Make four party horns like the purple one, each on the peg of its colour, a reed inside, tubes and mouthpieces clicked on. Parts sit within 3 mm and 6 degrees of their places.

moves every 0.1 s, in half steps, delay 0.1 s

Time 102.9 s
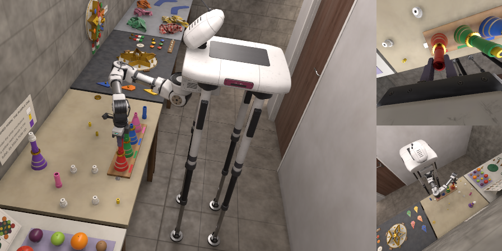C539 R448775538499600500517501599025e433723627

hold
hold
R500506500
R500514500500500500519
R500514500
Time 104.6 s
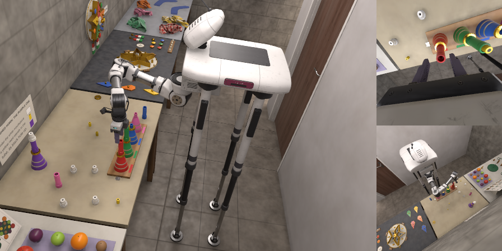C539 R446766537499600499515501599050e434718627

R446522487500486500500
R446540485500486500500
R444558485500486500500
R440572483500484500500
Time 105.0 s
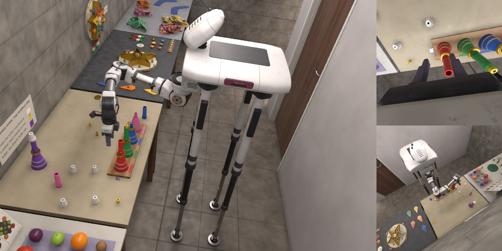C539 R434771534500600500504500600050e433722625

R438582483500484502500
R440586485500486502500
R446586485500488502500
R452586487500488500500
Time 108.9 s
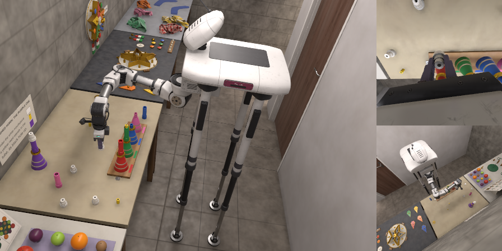C539 R423781540498600500491500600023e433730629

R547432561500506498500e525470556
R549434563502508498500
R549434561502508498500
R547436559500506498500
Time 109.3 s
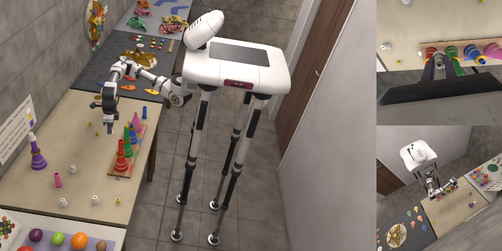C539 R432768552499600499496501600023e439722642

R541444553500504500500
R533458542500504500500e535464540
R528478530502504498500e532462530
R526498518e524472520
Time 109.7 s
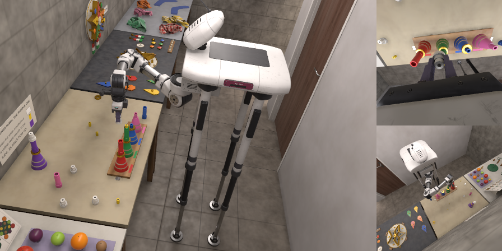C539 R441757563498600499499501600023e446716652

R520510508e512490512
R514516502e504498506
R506512500e500502502
Re498504500
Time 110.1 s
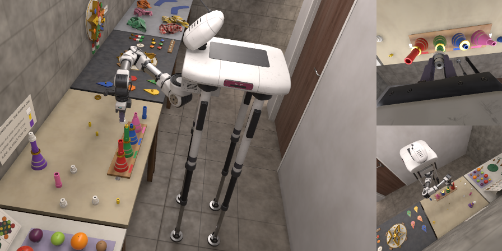C539 R445757565499600500500500600023e449712655

hold
hold
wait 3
R514504498
R526510498
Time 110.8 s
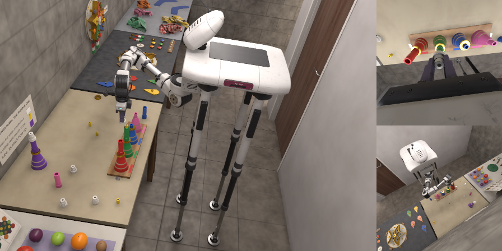C539 R446758565499600500500500600023e449713655

R526518500
R518522500
R508524500
R502522500
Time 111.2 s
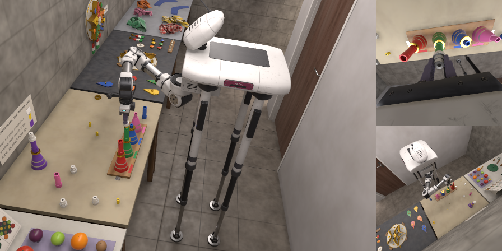C539 R450762565499600500500500600023e449713655

R500516500
R500512500
R500508500
R500506500
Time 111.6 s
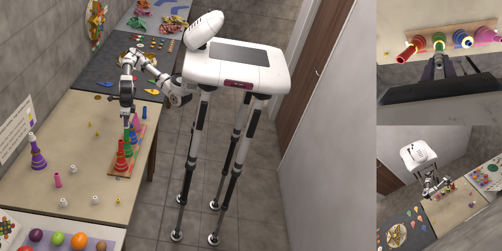C539 R451765565499600500500500600023e448715655

R500504500
hold
hold
R500510500
R500518500
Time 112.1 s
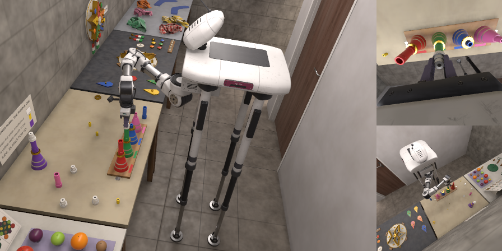C539 R451766565499600500500500600023e448715655

R500524500
R500524500
hold
hold
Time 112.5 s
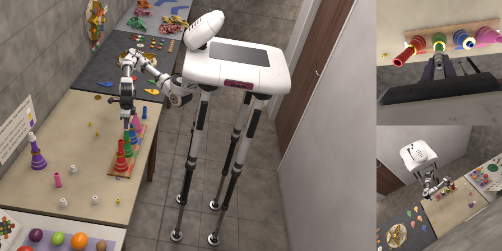C539 R451768565499600500500500600023e448716656

R500506500
R500496500
R500488500
R500484500
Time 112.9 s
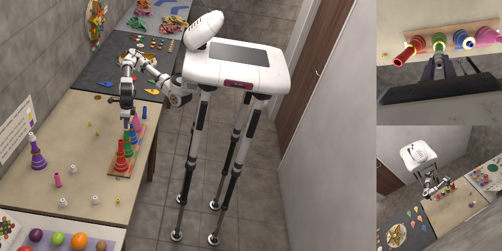C539 R451768565499600500500500600023e448716656

R500488500
hold
hold
hold
R500508500
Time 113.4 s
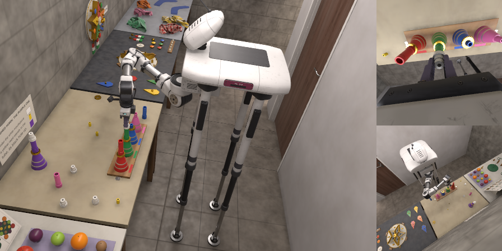C539 R451766565499600500500500600023e448715655

R498514500500500500522
R498512498
R500508498500500500528
R500504500
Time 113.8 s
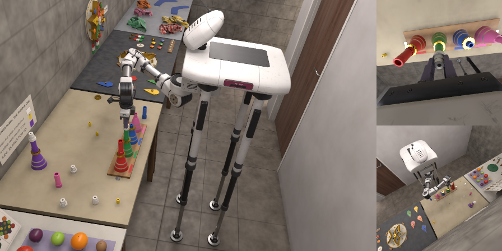C539 R450768565499600500500500600023e448716655

hold
hold
hold
hold
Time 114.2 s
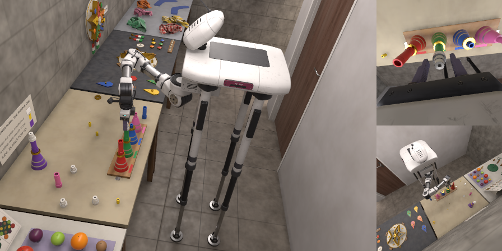C539 R450769565499600500500500600051e448716655

hold
hold
R500476500500500500513
R500452502
R494450512500502500500
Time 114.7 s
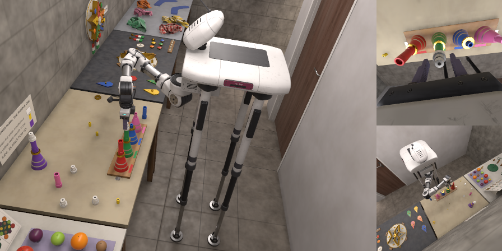C539 R450767565499600500500500600051e448716655

R486466526500504500500
R471484552500506500500
R461500575500508500500
R455512587500508500500
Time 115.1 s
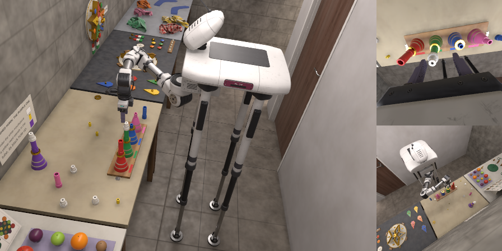C539 R446759573499600500504500600064e453714661

R453522589500508500500
R453530587500510500500e567514561
R453536589502510500500e573496557
R453538591502510502500e565508547
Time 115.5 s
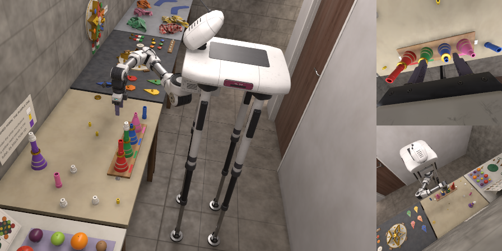C539 R436764592500600500511501599064e465721675

R453540591500510502500e555528539
R451542589500510500500
R453540589500510500500
R453540589500510500500
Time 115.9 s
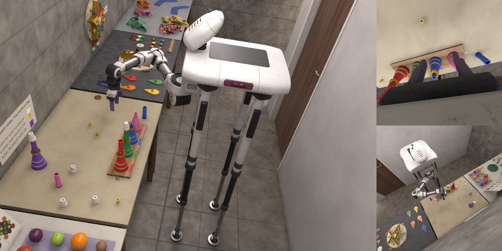C539 R426773612500600500518500598064e478725684

R453540589502508500500
R453540589502508502500
R453540589500510502500
R453540589500510500500
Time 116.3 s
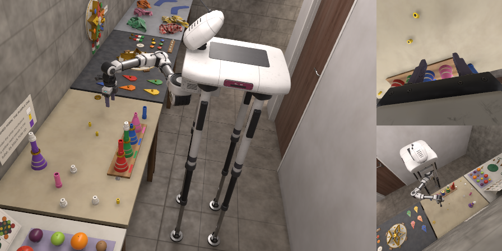C539 R417781629500600500523500597064e486732688

R451540589502510500500
R451540589502510502500
R453540589500510502500
R453540589500510502500
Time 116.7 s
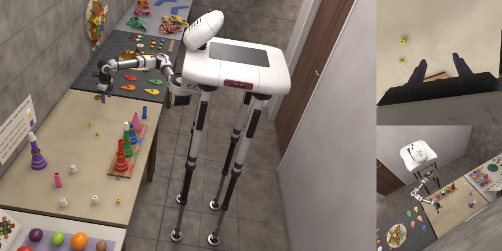C539 R406791651500600500531500595064e488736690

R451540587502510502500
R451540587502508500500
R451540587500508500500
R449540589500510502500
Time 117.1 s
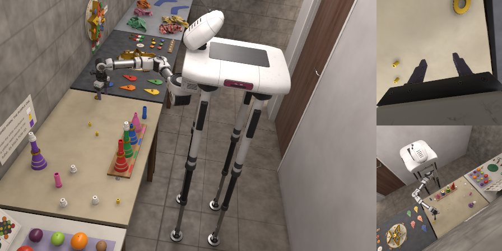C539 R396799671500600500538500593064e486740689

R451540589502510502500
R453538583502510502500
R455534575502508502500
R463530562502506502500
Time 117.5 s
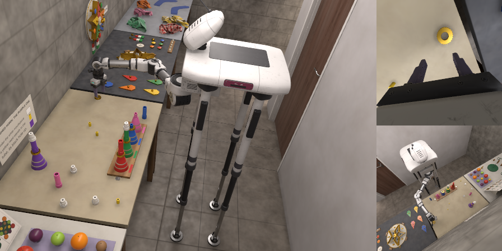C539 R386808690500600500545500590064e478744685

R473528542502504500500
R484526520
R492522506
R496514500500500502500
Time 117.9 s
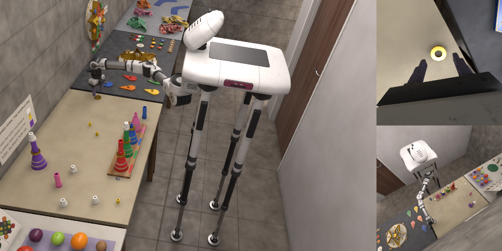C539 R382814697500600500547499588064e471747681

hold
hold
hold
R500512500
R500524500
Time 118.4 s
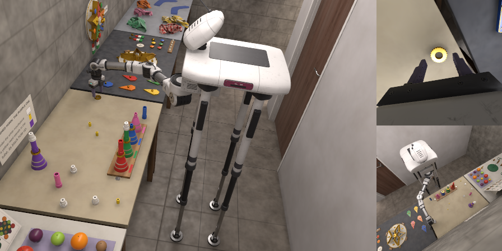C539 R382815698500600500547500588064e471748680

R500530498
R500524500500500500460
R500516500500500500460
R500510500500500500460
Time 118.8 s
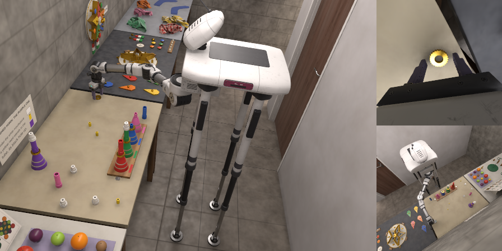C539 R382820697500600500547500588064e470751680

R500506498500500500460
R500504500500500500465
R500504500500500500490
R500504500500500500490
R500504500500500500490
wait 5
R500480500
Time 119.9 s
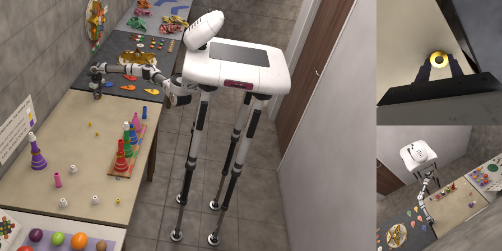C539 R382822697500600500547500588042e470751680

R500454500
R500436500
R500434500
R500448500
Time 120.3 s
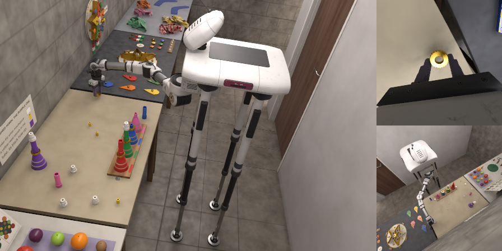C539 R382814697499600500547500588042e471747681

R500464500
R500482500
hold
hold
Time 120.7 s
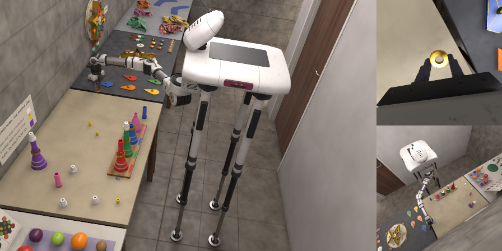C539 R382805697500600500547500588042e471743681

hold
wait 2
B499503500
B498510500
B497518500
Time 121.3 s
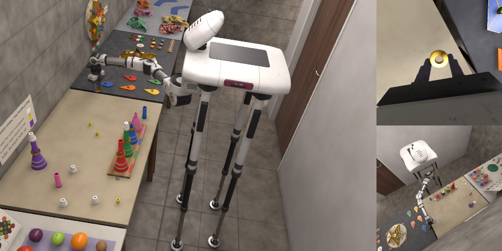C539 R382805697500600500547500588042e471743681

B496525499
B495530499
B494535499
B494538499
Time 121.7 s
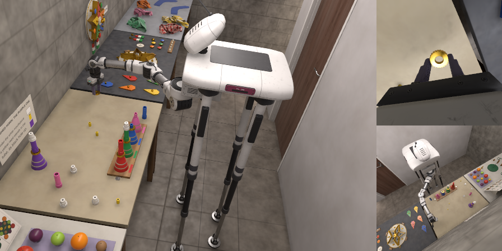C539 R383805686500600500547500588042e472743671

B494540499
B493540499
R500500500 B493539499
B494536499
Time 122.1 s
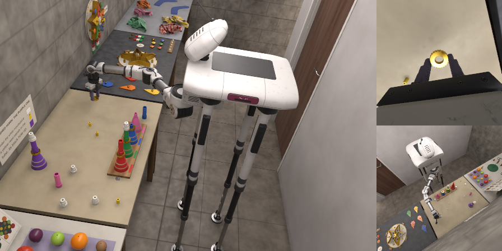C539 R384805669500600500547500588042e473743655

B495532499
B496526500
B497520500
B498513500
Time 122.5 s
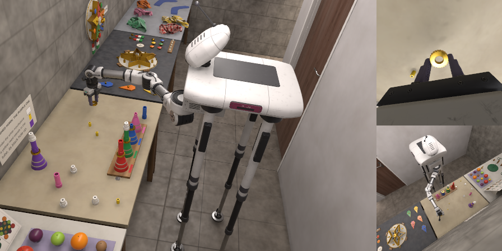C539 R385805657500600500547500588042e475743641

B499506499
hold
hold
hold
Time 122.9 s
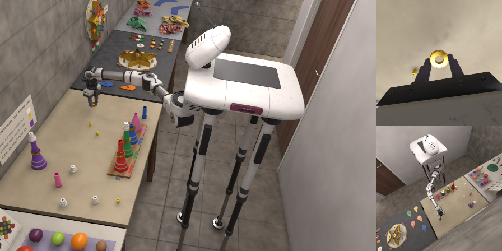C539 R385805654500600500547500588042e475743637

hold
R506486496
R518474492500498500500
R544468479500496500500
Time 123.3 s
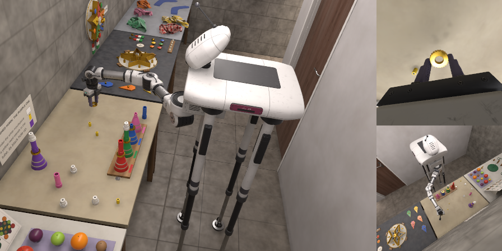C539 R386803654499600500547500588042e475742638

R568470467498494500500
R583470459498492500500
R589470455498492498500
R591470453498492498500
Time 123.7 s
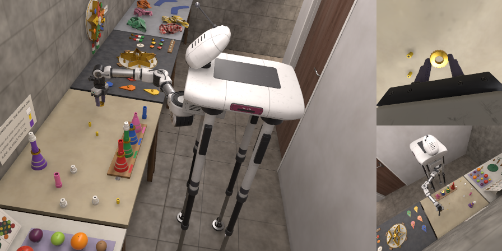C539 R398798648499600501544500590042e490739645

R593470453498492498500
R593470455500492498500
R591470455498492498500
R591470453498492498500
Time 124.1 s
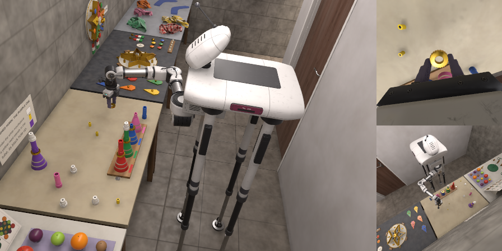C539 R420790637499600501538499593042e508735650

R591470455498492498500e578494505
R589470455498492498500
R583474459498492498500
R570480465500494498500
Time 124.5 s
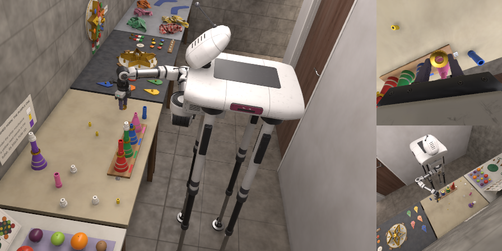C539 R439784627499600501532500595042e525733651

R554488473500496500500
R538500483
R522508490
R510508496
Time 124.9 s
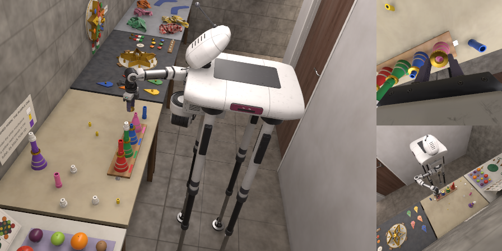C539 R449782622499600501530499595042e535732650

hold
hold
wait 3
R516502496
R530504494
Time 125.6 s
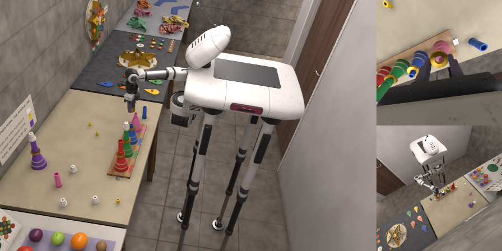C539 R450783622499600501530500595042e536732650

R532506494
R524506494498500498500
R514510496
R508514498
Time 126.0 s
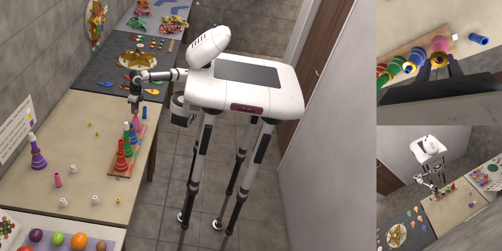C539 R455784621499600501530500595042e542733649

R502514500
R500512500
hold
R500502500
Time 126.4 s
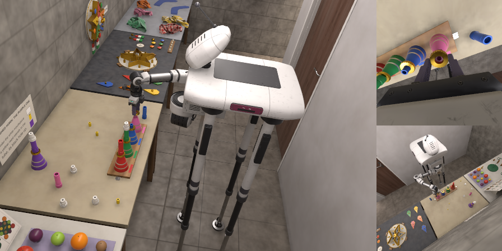C539 R457787621500600500530500595042e543734649

hold
hold
R500512500
R500522500
R500526500
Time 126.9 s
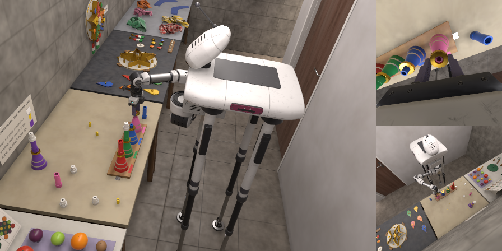C539 R457788621500600500530500595042e543735649

R500524500502500500513
R500518500
R500512500500500500519
hold
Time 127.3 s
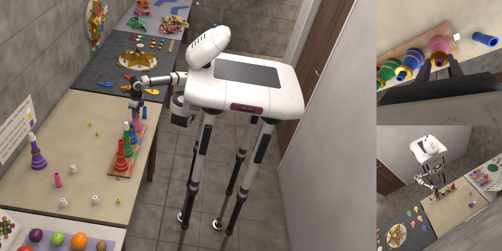C539 R457793621500600501530499595042e543737649

hold
hold
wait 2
R500476500
R500454502
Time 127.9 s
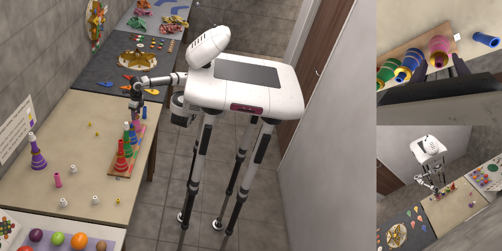C539 R457794621500600500530500595061e543737649

R502452510
R506464522500502500489
R515480552500508500500
R523494578500512500500
